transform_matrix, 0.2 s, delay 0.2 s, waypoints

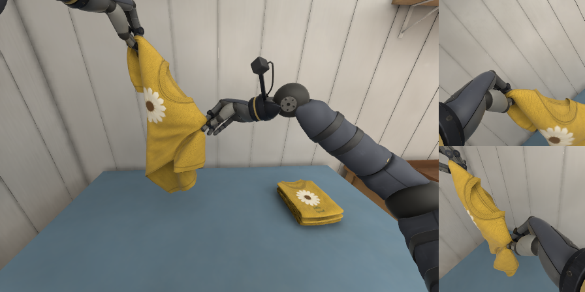R 574 1 398, -6 81 -59, 95 22 20, 0, tips 13 44 124, 22 51 126, 4 53 129, -13 47 122, -28 49 110. L 612 148 583, 54 -18 -82, -77 26 -57, 0, tips 11 -44 123, 22 -47 125, 4 -54 129, -12 -47 122, -28 -88 110. Base. Head -5 25. Camera 140 0 539, 90 -8 -42, -9 -100 1
right matrix: -0.294 0.954 -0.059 0.574 0.547 0.219 0.808 0.001 0.784 0.205 -0.586 0.398; gripper: 0.000; thumb: 0.013 0.044 0.124; index: 0.022 0.051 0.126; middle: 0.004 0.053 0.129; ring: -0.013 0.047 0.122; little: -0.028 0.049 0.110
left matrix: -0.321 -0.775 0.545 0.612 -0.947 0.263 -0.184 0.148 -0.001 -0.575 -0.818 0.583; gripper: 0.000; thumb: 0.011 -0.044 0.123; index: 0.022 -0.047 0.125; middle: 0.004 -0.054 0.129; ring: -0.012 -0.047 0.122; little: -0.028 -0.088 0.110
base: 0.000 0.000 0.000
head: -0.089 0.437

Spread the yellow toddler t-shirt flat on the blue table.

right matrix: -0.327 0.936 0.127 0.592 0.714 0.157 0.682 -0.041 0.619 0.314 -0.720 0.425; thumb: 0.021 0.086 0.099; index: 0.018 0.027 0.113; middle: 0.005 0.034 0.118; ring: -0.013 0.048 0.122; little: -0.028 0.050 0.110
left matrix: -0.250 -0.791 0.558 0.614 -0.968 0.206 -0.143 0.149 -0.002 -0.576 -0.817 0.576; thumb: 0.021 -0.081 0.100; index: 0.017 -0.024 0.112; middle: 0.005 -0.035 0.118; little: -0.027 -0.088 0.110
head: -0.097 0.439
